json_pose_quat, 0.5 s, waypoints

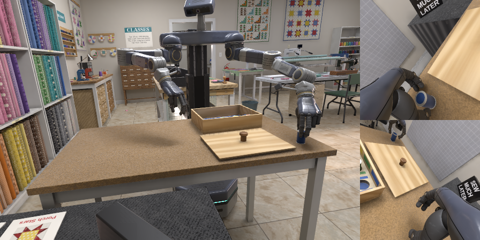R 546 -260 132, 0 0 -100, 86 50 0, 49, tips 15 15 125, 24 79 126, 6 79 126, -10 40 66, -22 39 60. L 753 212 51, 0 0 -100, -90 43 0, 45, tips 15 -17 124, 24 -77 126, 7 -77 125, -10 -40 66, -21 -39 60. Base. Camera 1476 -393 360, -95 15 -28, 17 98 -5
{"right": {"position": [0.546, -0.260, 0.132], "rotation": [0.001, -0.499, -0.867, -0.002], "gripper": 0.049, "thumb": [0.015, 0.015, 0.125], "index": [0.024, 0.079, 0.126], "middle": [0.006, 0.079, 0.126], "ring": [-0.010, 0.040, 0.066], "little": [-0.022, 0.039, 0.060]}, "left": {"position": [0.753, 0.212, 0.051], "rotation": [0.000, 0.536, -0.844, 0.002], "gripper": 0.045, "thumb": [0.015, -0.017, 0.124], "index": [0.024, -0.077, 0.126], "middle": [0.007, -0.077, 0.125], "ring": [-0.010, -0.040, 0.066], "little": [-0.021, -0.039, 0.060]}, "base": [0.000, 0.000, 0.000]}

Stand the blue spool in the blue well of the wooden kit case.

{"right": {"position": [0.546, -0.260, 0.131], "index": [0.024, 0.078, 0.126], "middle": [0.006, 0.078, 0.125], "little": [-0.021, 0.038, 0.059]}, "left": {"position": [0.753, 0.212, 0.050], "gripper": 0.034, "thumb": [0.015, -0.022, 0.124], "index": [0.024, -0.071, 0.126], "middle": [0.006, -0.072, 0.125], "ring": [-0.010, -0.041, 0.066]}}
